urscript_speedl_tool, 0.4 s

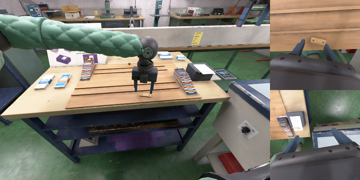R 564 93 608, 0 100 0, 97 0 24, 110. L 42 354 411, -1 100 0, 99 1 -17, 66. Camera 400, 0 65 76, 100 0 0

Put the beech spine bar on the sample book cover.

speedl(in_tool([-0.001, -0.002, -0.002, 0.00, 0.00, 0.00]), a=5) # right
rq_move(0) # right
speedl(in_tool([0.001, 0.008, -0.001, 0.00, 0.00, 0.00]), a=5) # left
rq_move(101) # left
